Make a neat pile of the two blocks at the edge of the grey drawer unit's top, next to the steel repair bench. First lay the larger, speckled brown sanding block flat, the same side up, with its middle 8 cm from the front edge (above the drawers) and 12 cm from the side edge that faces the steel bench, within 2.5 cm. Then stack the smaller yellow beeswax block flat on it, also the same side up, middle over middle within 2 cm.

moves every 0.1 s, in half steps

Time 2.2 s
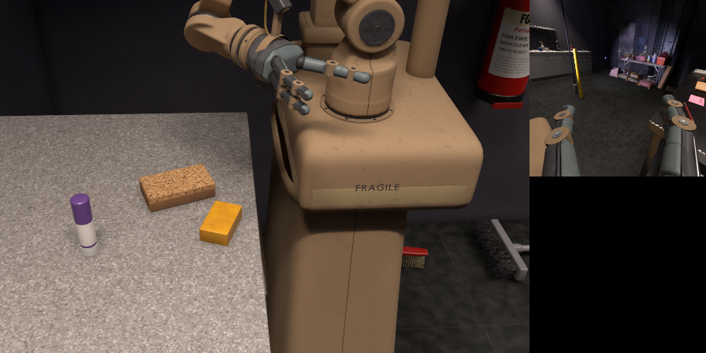C536 R524583414574507433434490426106t500437622i510562623m490562623e506531455

R499500498
R493506499502504506500t500506500i500494500m500494500
R481512502504508514500t500512500i500489500m500489500
R471518504508514523500t500511500i500489500m500489500
R466524506509518531500t500503501i500498501m500498501
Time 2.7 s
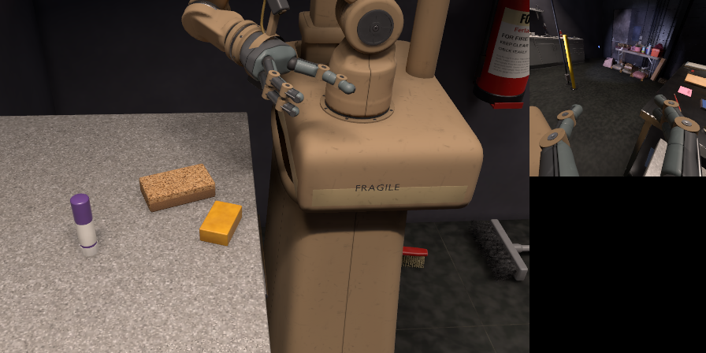C536 R519586415567519428430484430090t500448623i510552624m490552624e507530457

R464526507509520535500t500512502i500492502m500492502
R459528507512522536500t500500499i500498499m500498499
R457528508515526535500i500499499m500499499
R457530508518526531500t500497499i500504499m500504499
R457532508521528528500t500512501i500493501m500493501
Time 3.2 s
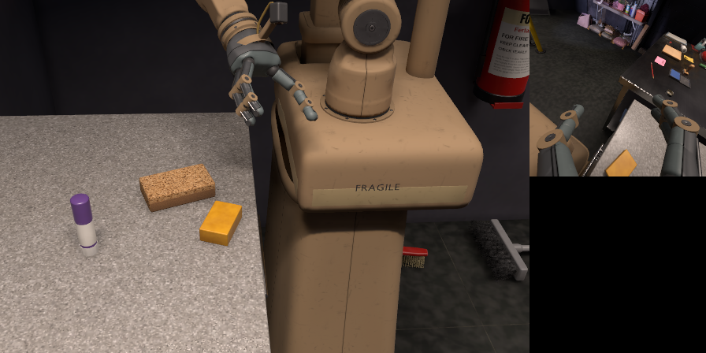C536 R508594417542544421424469443087t500449623i510550624m490550624e515525461

R456532508521530524500t500501499i500499499m500499499
R451532508523534518500t500507500i500494500m500494500
R449534509525538513500t500494499i500503499m500503499
R448538512527542508500
R445542515528546503500
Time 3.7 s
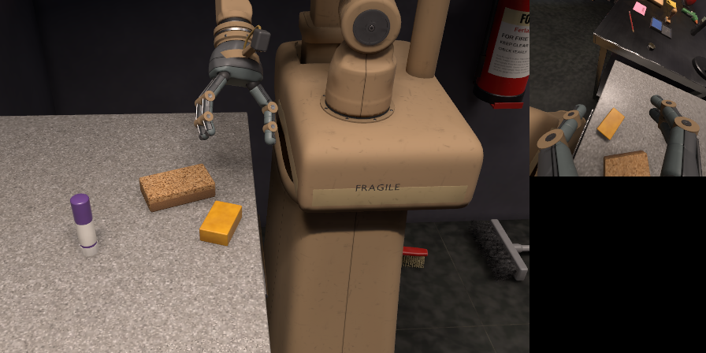C536 R493605421504568426411468466083t500451623i510548623m490548623e521523461

R443544518526550500500
R441546524525554498500
R440546528522558495500
R443546534518562492500
R452544534513564490500
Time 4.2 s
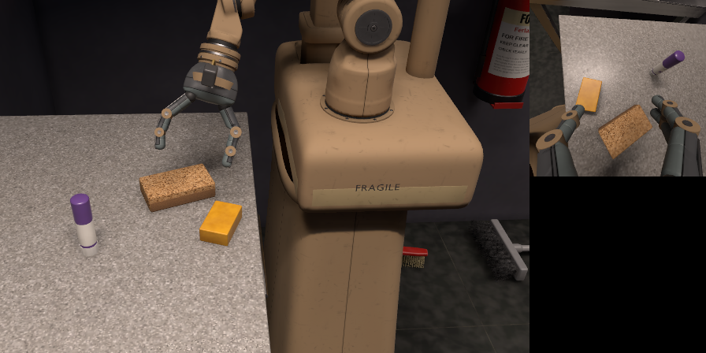C536 R476618429474581448404477512085t500450622i510549623m490549623e517524460

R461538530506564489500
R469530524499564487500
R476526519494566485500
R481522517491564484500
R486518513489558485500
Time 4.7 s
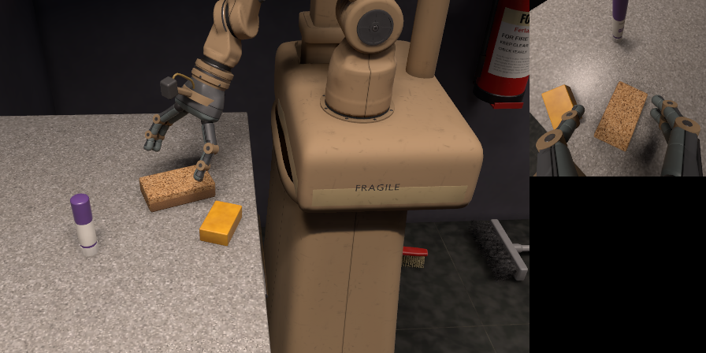C536 R469626436460585465426492566085t500450622i510549623m490549623e511527458

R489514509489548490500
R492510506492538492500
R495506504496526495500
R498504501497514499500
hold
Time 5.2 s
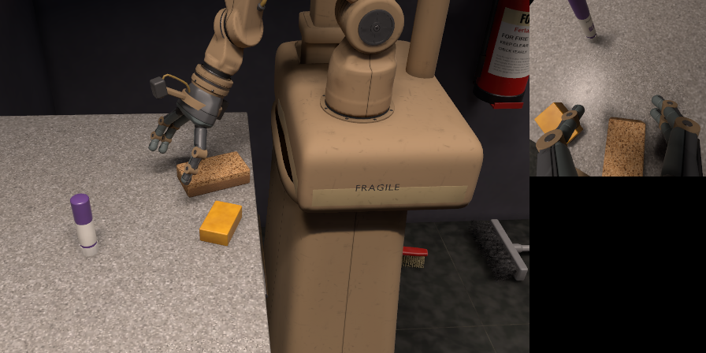C536 R468628438456585471445500584085t500450622i510549623m490549623e509529456

hold
R499500498500500500500
hold
R500502500501500497500
R506506513504500494500
R513514525508500488500
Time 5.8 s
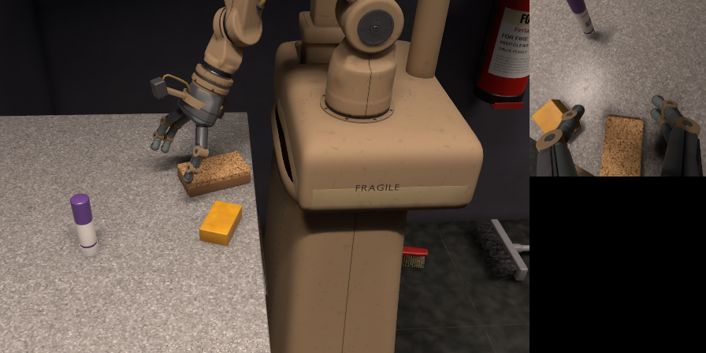C536 R469629440458587473446500584085t500450622i510549623m490549623e509529457

R524528531512500482500
R532540529514500481500
R529542522511500484500
R523538514509502490500
R514526507506502493500
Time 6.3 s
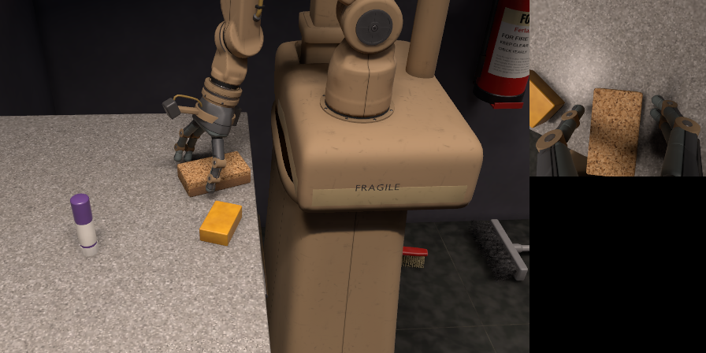C536 R476639447471594481446500584085t500450622i510549623m490549623e503533458

R507516501
hold
hold
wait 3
R498500496
hold
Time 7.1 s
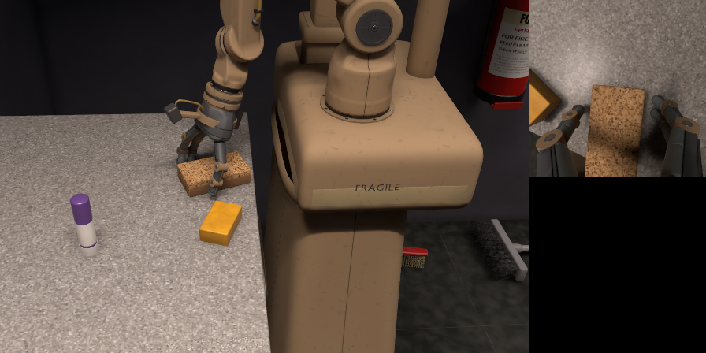C536 R476640447471594482446500584085t500450622i510549623m490549623e502534458

hold
Rt500501500
Rt500507500i500494500m500494500
Rt500513500i500489500m500489500
Rt500511500i500488500m500488500
Ri500488500m500488500
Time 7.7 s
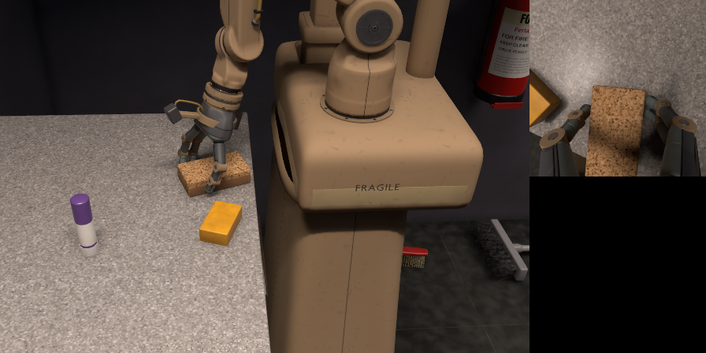C536 R476640447471594482446500584064t500461622i510539623m490539623e502534458

Rt500504500i500495500m500495500
Rt500498500i500501500m500495500
Rt500497500i500497500m500498500
Rt500505500i500492499m500493499
Rt500515499i500484498m500485498
Rt500518498i500484498m500485498
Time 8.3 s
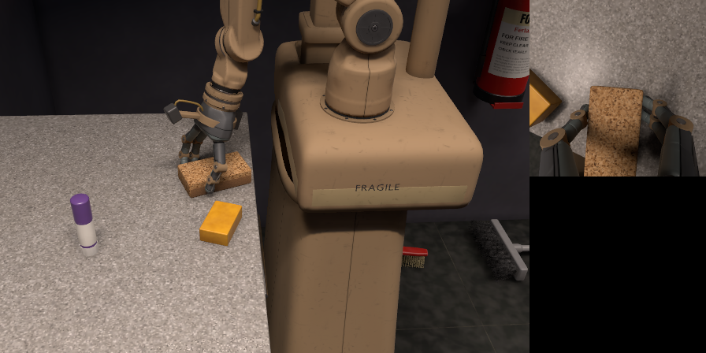C536 R476640447471594482446500584058t500460623i510534623m490532623e502534458

R500496496t500519497i500484498m500485498
R500488491497498499500
R500482489496498500500
R496476486496496500500
R493472479494494501500
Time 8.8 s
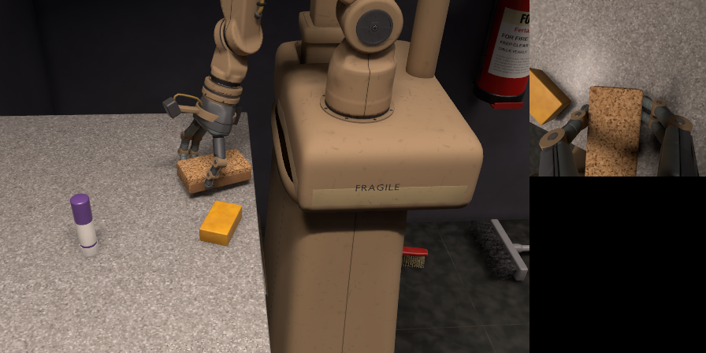C536 R476636445472594479445502583057t500461622i510533623m490531623e505531458

R489470470493490503500
R486470463493484503500
R483472455493480503500
R481474447493476505500
R484476439495472504500
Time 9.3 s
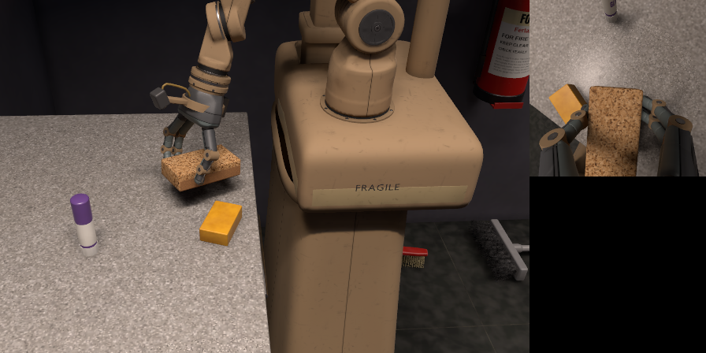C536 R472628434473591469432505573057t500461622i510533623m490531623e510528455

R489480435494468502500
R493484433496466502500
R495488434498466501500
R500490435499466503500
R504494435501466502500
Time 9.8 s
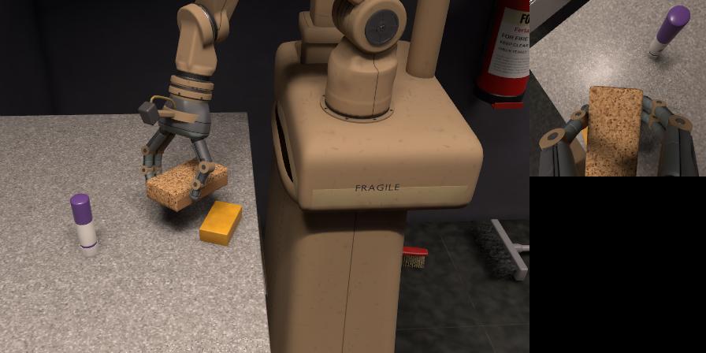C536 R471624416482590460413505548057t500461622i510533623m490531623e509529449

R510498437502466499500
R512502438503466501500
R515504439503466501500
R518506440504466500500
R519510444505466502500
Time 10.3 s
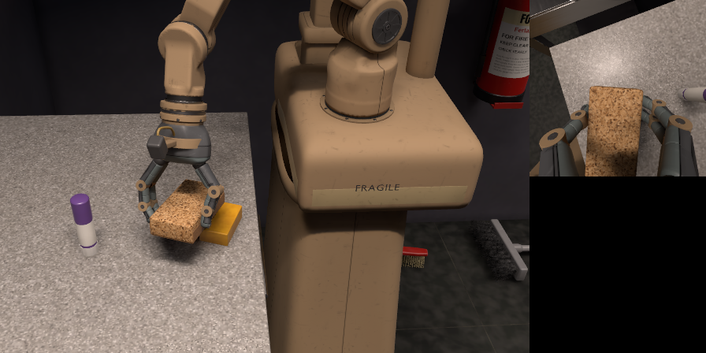C536 R475625399495591460402503518057t500461622i510533623m490531623e508533441

R519514448505468502500
R518514455504474500500
R516512467503480501500
R513510475501486502500
R508506483501492502500
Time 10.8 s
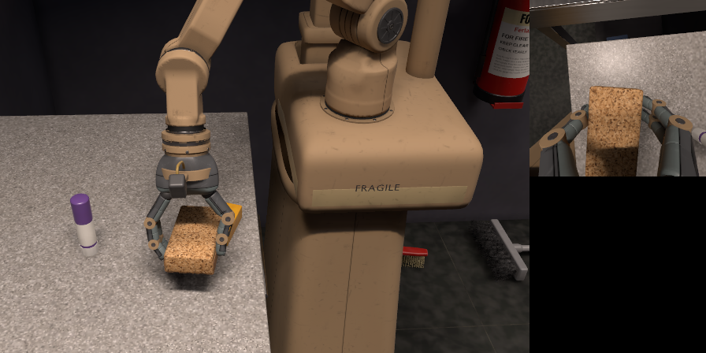C536 R480629389503593463400501495057t500461622i510533623m490531623e507538433

R502504495
hold
R500500500499500498500
hold
hold
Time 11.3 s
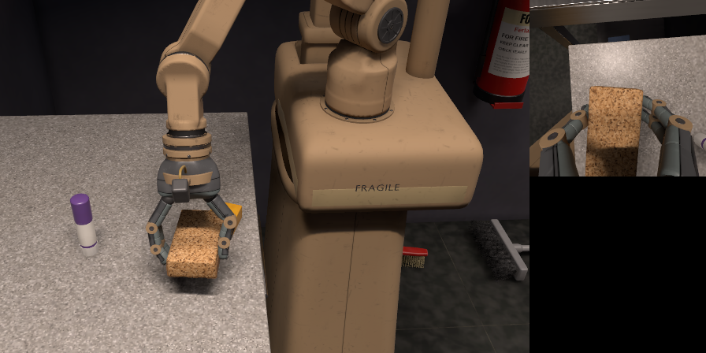C536 R480629388504593463400501494057t500461622i510533623m490531623e507538433

R503500492501496502500
R508504483503490501500
R514516477503486501500
R517532473503484501500
R515540478503486501500
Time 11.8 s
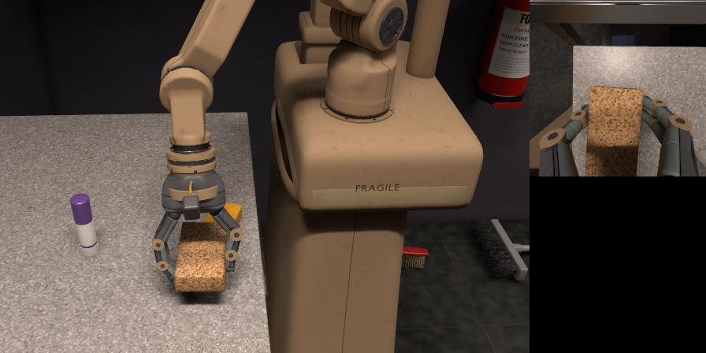C536 R483633384506594466401500484057t500461622i510533623m490531623e507542429

R506540489
R502532495500498500500
R499520498
R500508500
R500502500
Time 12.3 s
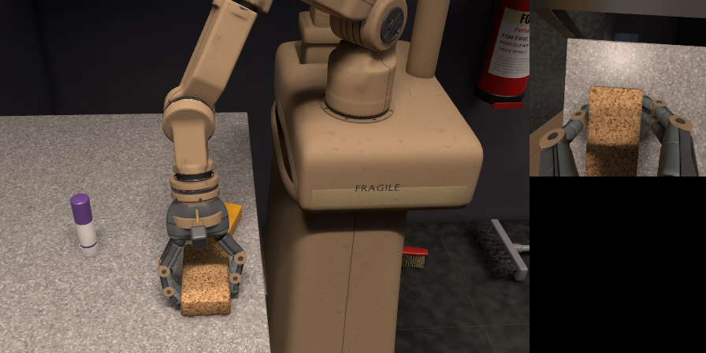C536 R484640382507594466402500481057t500461622i510534623m490531623e505547426

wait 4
R500500500
hold
hold
R500502500t500513499i500489499m500489498
Rt500504500i500497500m500497500
Rt500499500i500501500m500501500
Rt500499500i500501500m500501500
Rt500498500i500502500m500502500
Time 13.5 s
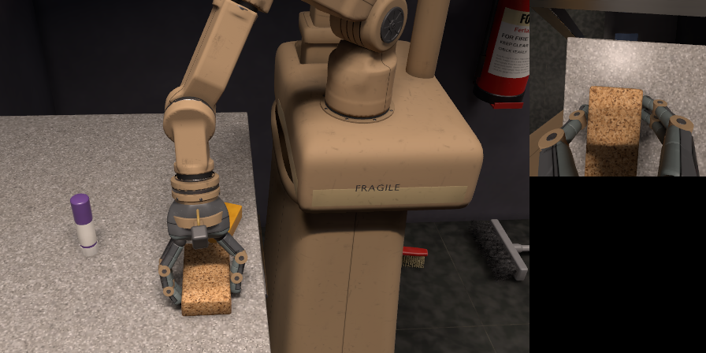C536 R484640383507594466402500481061t500459622i510535623m490533623e505547426

Rt500498500i500502500m500502500
R500486500t500494500i500508500m500508500
R501468502t500493500i500510500m500512500
R502452514498506501500t500496500
R503448531498512501500t500499500
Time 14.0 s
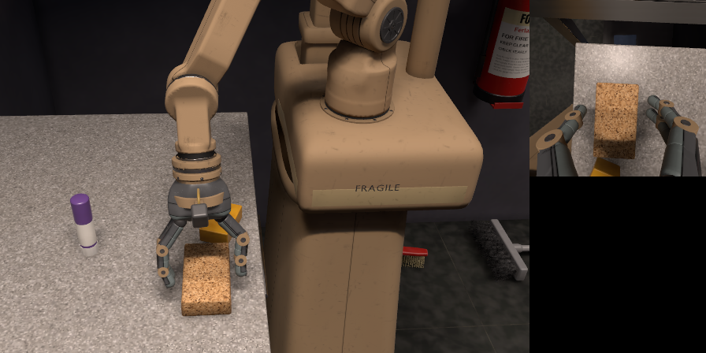C536 R485632385505594465401500484078t500453622i510545623m490544623e507542429

R504456550496516500500t500501500
R506468563496522500500
R507480571494526501500
R509488575494528501500
R509494577496528500500
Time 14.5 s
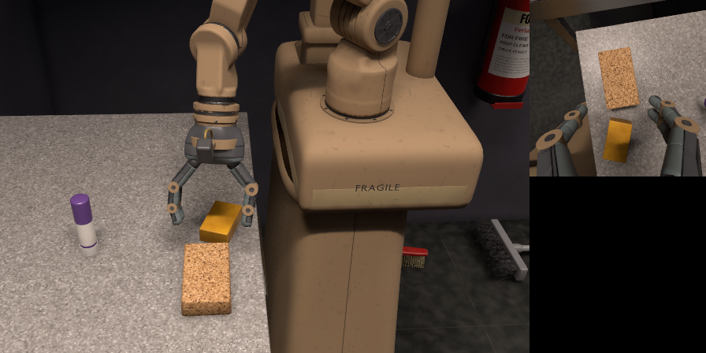C536 R486625402497591460400499504078t500454622i510546623m490545623e513530442

R509500575496526500500
R506504565496522500500
R505506552496518500500
R503508536497514499500
R501506522500510500500
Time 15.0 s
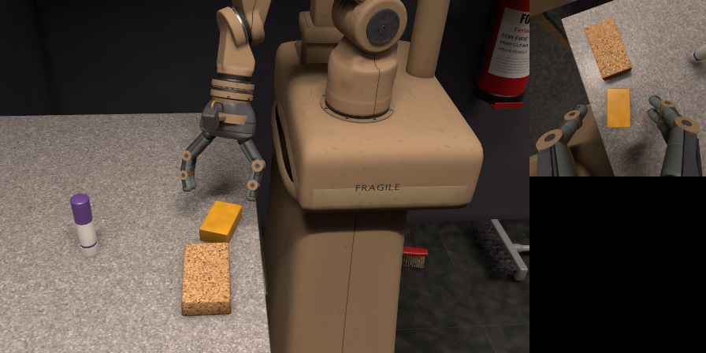C536 R487625418489589456403500524078t500454622i510546623m490546623e514526450

R502504510
R501502502
hold
hold
hold
hold
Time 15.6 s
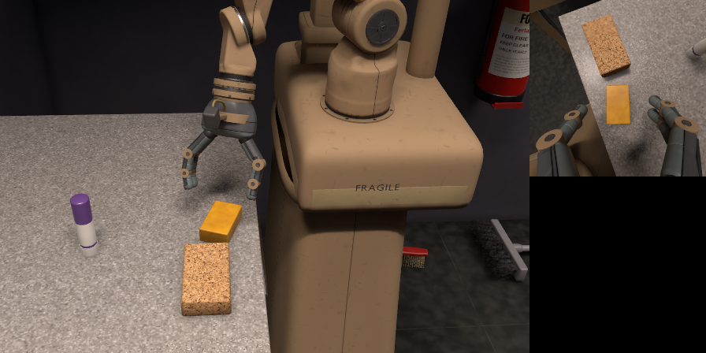C536 R488626419488589457403499525078t500454622i510546623m490546623e514526451

R499514498t500506500i500495500m500495500
R498526496
R498538496499502498500i500495500
R498546496i500496500m500496500
R497544499
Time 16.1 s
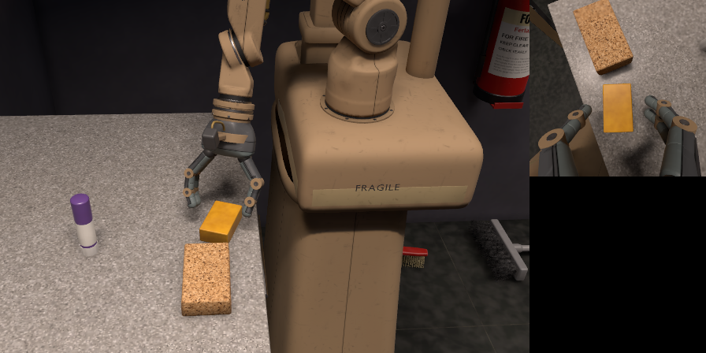C536 R487635419489589456403500526066t500459622i510540623m490540623e507532448

R499536498t500501500
R499528498t500502500i500496500m500497500
R499518498t500499500i500499500m500499500
R499508498t500502500i500497500m500497500
Rt500501500i500501500m500501500
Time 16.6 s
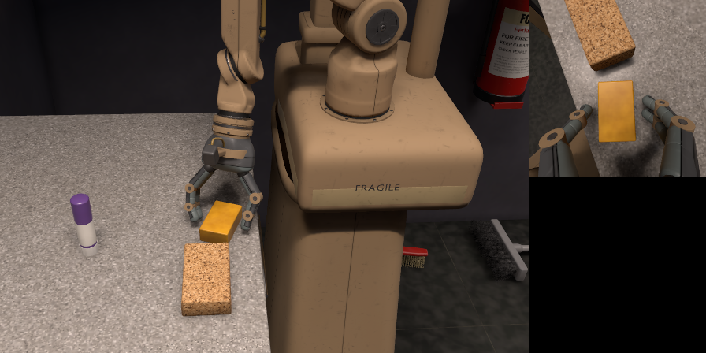C536 R487640419488589456403500526062t500461622i510537623m490537623e501537446

Rt500501500m500501500
hold
Rt500502500i500497500m500497500
Rt500507500i500491500m500491500
Rt500511500i500488500m500488500
Rt500511500i500488500m500488500
Rt500511500i500495500m500495500
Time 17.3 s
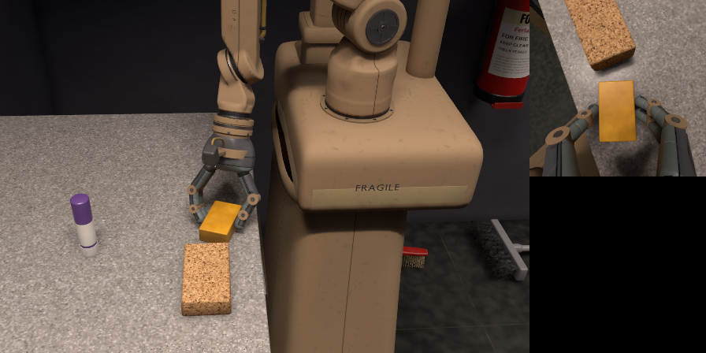C536 R487640419488589456403500526042t500471622i510527623m490527623e501537446

Rt500505500i500495500m500495500
Rt500503499i500497499m500497499
Rt500509497i500491498m500491498
Rt500516495i500486496m500486496
Rt500518495i500486497
R499498498t500518495i500485497m500486497
R499488498i500486497
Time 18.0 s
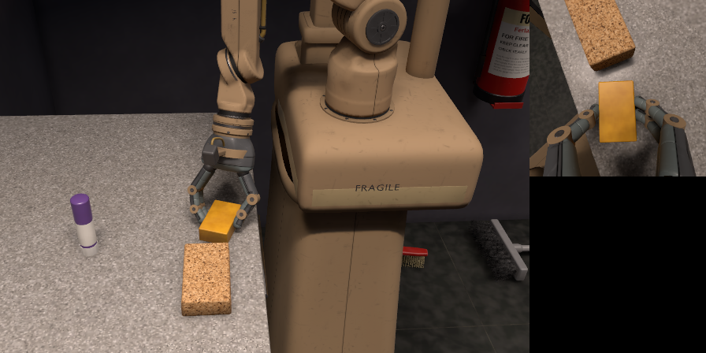C536 R487640419488589456403500526039t500472622i510525623m490525623e501537446

R501476497
R500466496
R499460494
R499458487500496500500
R498458481500494500500
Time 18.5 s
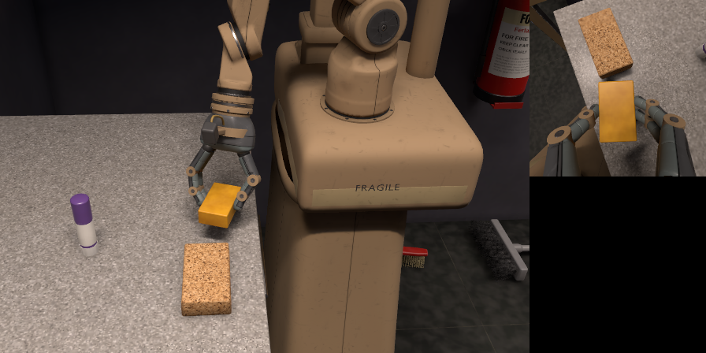C536 R487630417489589456403500524039t500472622i510525623m490525623e510530448

R495464469500490500500
R493470459499486498500
R492478451499484498500
R492486447500484500500
R494494452500486500500
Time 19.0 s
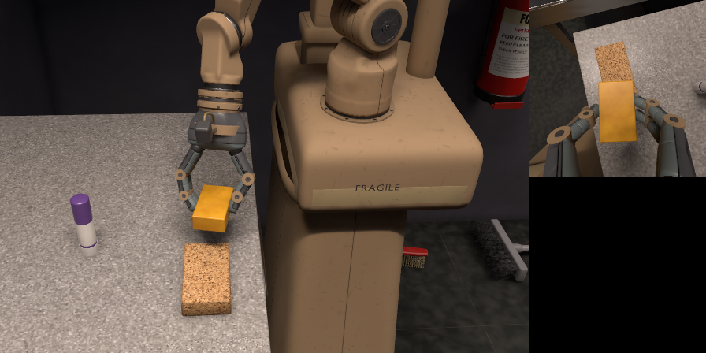C536 R486623405495589456401500511039t500472622i510525623m490525623e514528446

R496498465500488500500
R496500482
R499500494
hold
hold
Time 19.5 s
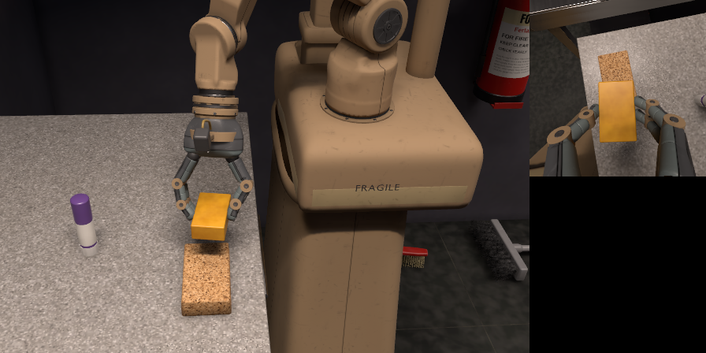C536 R486623402497589455400500507039t500472622i510525623m490525623e513529443

R496502482500494500500
R494504461500488500500
R493514449498482501500
R493524444497482499500
R495532459500486500500
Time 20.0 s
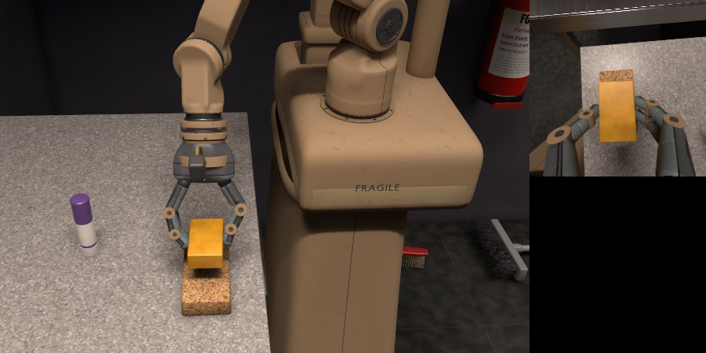C536 R484627391503589455400500494039t500472622i510525623m490525623e509534437

R497536477500492500500
R498528490
R498518496
hold
hold
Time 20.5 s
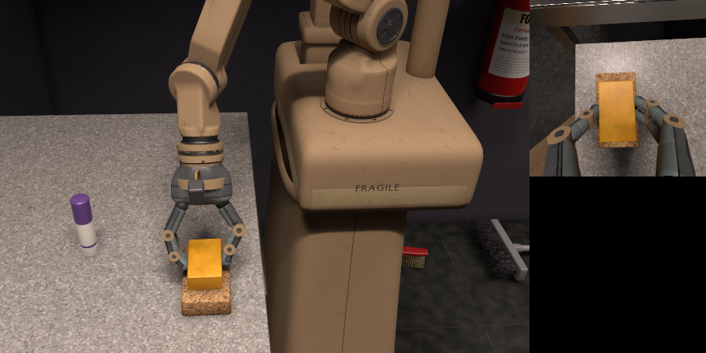C536 R484633389504589455400500492039t500472622i510525623m490525623e506539434

hold
R500502500t500509498i500493499m500493499
Rt500501500i500499500m500499500
Rt500499500i500501500m500501500
R499502498t500499500i500502500m500502500
Rt500498500i500502500m500502500
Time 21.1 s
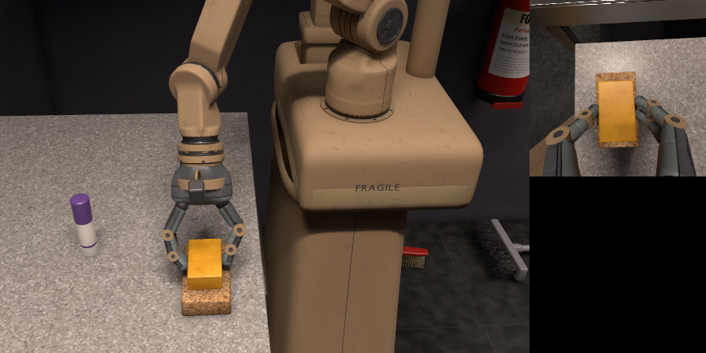C536 R484633389504589455400500492043t500470622i510527623m490527623e506539434

R499498498t500498500i500503500m500503500
R499488498t500491500i500509500m500508500
R500474500t500487500i500514500m500514500
R501460506t500483500i500517500m500517500
R499450513t500484500i500517500m500517500
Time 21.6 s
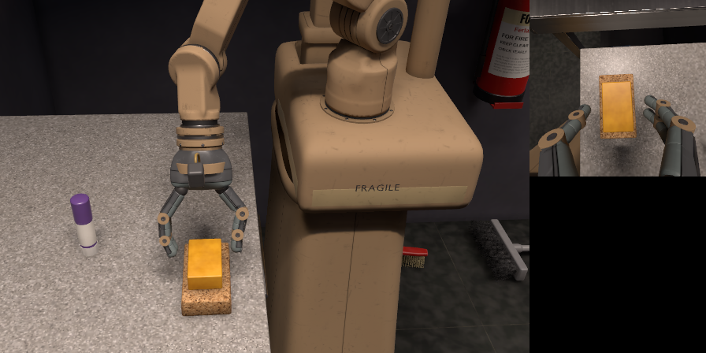C536 R484626390504589455400500492073t500455622i510543624m490542624e509535436

R497440528
R497434538t500495500
R496444541
R494456537
R496468530
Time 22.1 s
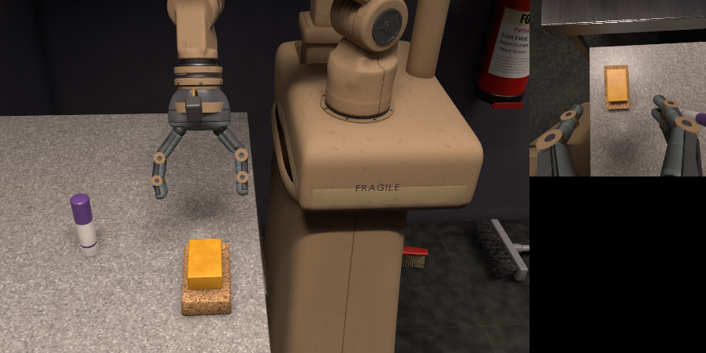C536 R483612400504589455400500492089t500448622i510551624m490551624e516527446

R498480520
R500492511
R499498503
hold
hold
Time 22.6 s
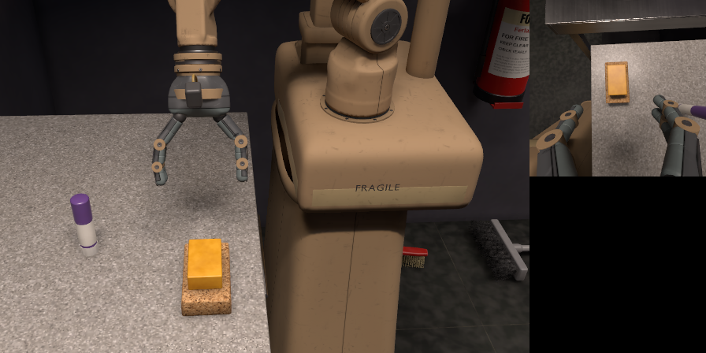C536 R483609403504589455400500492089t500448622i510551624m490551624e517525448

hold
hold
hold
hold
hold
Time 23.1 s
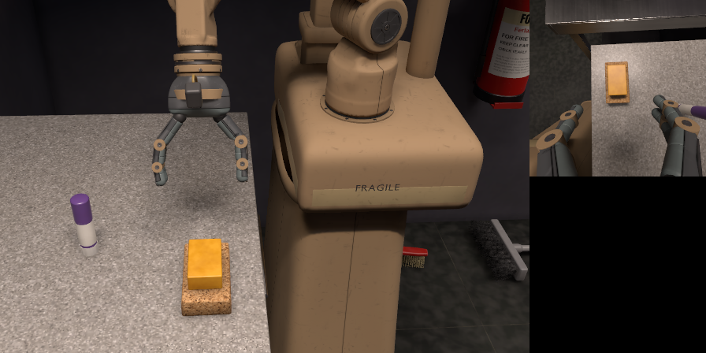C536 R483609403504589455400500492089t500448622i510551624m490551624e517525448

done
